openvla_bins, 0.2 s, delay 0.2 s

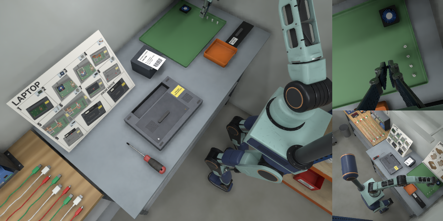R 201 -524 1156, -16 33 93, 65 -68 35, 7. Base. Camera 884, 0 -45 -89

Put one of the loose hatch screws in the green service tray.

130 123 143 127 128 128 0 128 128 128
